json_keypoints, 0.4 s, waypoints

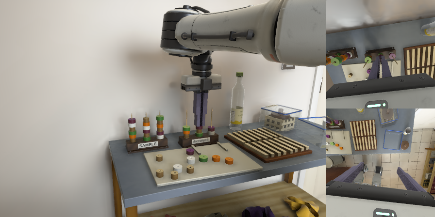R 419 -128 299, 0 0 -100, 0 -100 0, 128. L 603 246 80, 1 0 -100, 19 -98 0, 8. Base. Camera -153 477 343, 96 -13 -26, -14 -99 -1
{"right": {"points": [418.5, -128.3, 419.3, 419.0, -54.1, 299.4, 419.0, -202.1, 299.2]}, "left": {"points": [602.0, 245.7, 199.9, 605.2, 232.5, 79.8, 600.0, 260.0, 79.9]}, "base": [0.0, 0.0, 0.000]}

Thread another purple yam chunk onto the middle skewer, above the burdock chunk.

{"right": {"points": [422.0, -127.1, 418.5, 422.0, -53.1, 298.5, 422.0, -201.1, 298.5]}, "left": {"points": [591.8, 243.8, 202.6, 595.5, 227.9, 82.5, 589.3, 260.9, 82.7]}}
